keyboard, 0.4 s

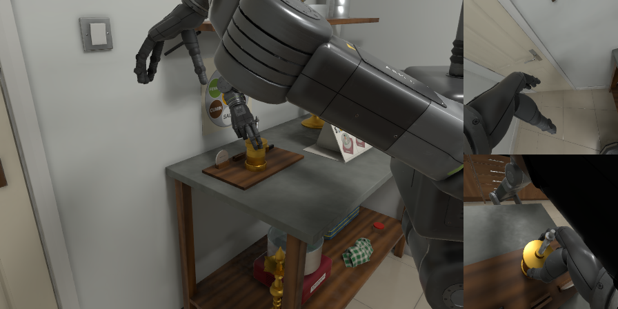R 84 419 1130, 36 93 2, 8 -1 -100, 69, tips 19 7 124, 25 90 125, 6 91 124, -10 43 56, -22 41 51. L -113 121 692, 0 100 0, 97 0 -25, 96, tips 15 12 123, 21 -106 124, 4 -106 125, -13 -107 122, -28 -104 102. Base. Camera 530, 0 38 92, 100 0 0

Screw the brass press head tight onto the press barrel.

R> r4 x4 thumb -2 -63 24 index 4 34 5 middle 0 33 8
